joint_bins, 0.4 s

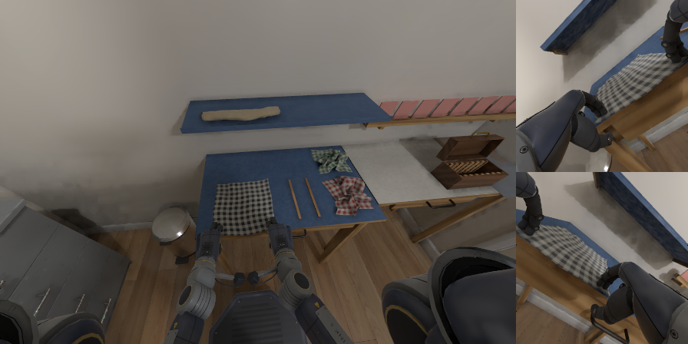R joints -5 -36 -23 112 -69 -27 63, 357 -84 802, 47 1 -88, 88 4 47, 37, tips 15 22 124, 24 72 126, 7 75 126, -10 40 66, -21 39 60. L joints 5 -40 -20 113 -58 -15 49, 359 114 801, 47 0 -88, -88 4 -47, 37, tips 15 -22 125, 24 -73 126, 7 -75 126, -10 -40 66, -21 -39 60. Torso joints 584. Base. Head -6 49. Camera 108 -8 1443, 66 -7 -75, -10 -100 0

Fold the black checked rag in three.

127 132 129 128 136 125 121 83 128 130 128 128 125 128 128 131 128 128 128 127 128 129 128 124 132 129 129 134 123 125 72 128 127 128 128 129 128 128 127 128 128 128 128 128 128 128 128 128 128 128 128 128
